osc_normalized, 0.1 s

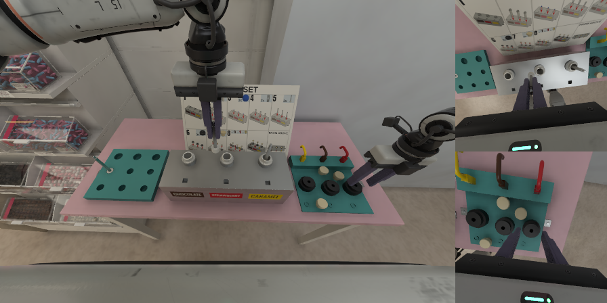R 383 -457 44, 0 0 -100, -3 -100 0, 56. L 430 36 231, 0 1 -100, -3 -100 -1, 9. Base. Head 0 52. Camera 145 0 516, 61 0 -79, 0 -100 0

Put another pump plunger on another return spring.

[0.000, 0.000, 0.000, 0.000, 0.000, 0.000, 0.13, -0.003, -0.050, -0.039, 0.000, 0.000, 0.000, 1.00, 0.000, 0.000, 0.000, 0.000, 0.000]
